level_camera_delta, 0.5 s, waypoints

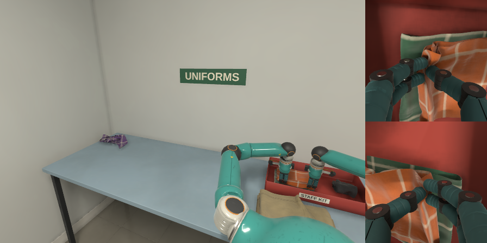R 677 682 922, 16 94 30, -44 34 -83, 0, tips 0 -9 145, 12 5 146, -12 6 146. L 554 685 980, 17 94 30, 44 -34 83, 0, tips 0 8 145, 12 -6 147, -12 -8 145. Base. Camera 735, -1 32 95, 100 3 0

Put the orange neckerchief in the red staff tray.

R497506494496500502500t500512494i500491496m500491495 L496506493496500503500t500489495i500509496m500505498 B500500500
